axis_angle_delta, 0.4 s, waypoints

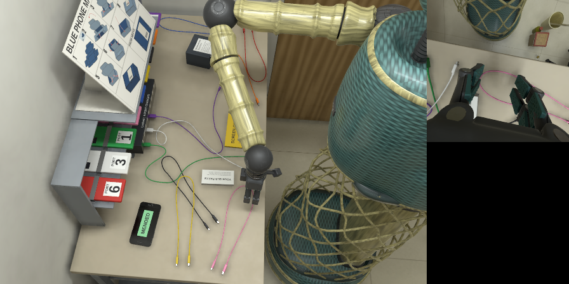R 398 160 56, 0 0 -100, -1 100 0, 65. Base. Camera 418 798 1396, 10 -52 -85, -98 -19 0

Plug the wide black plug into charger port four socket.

position: 7.5 4.6 1.8; rotation: 0.00 0.00 -1.00 24.4
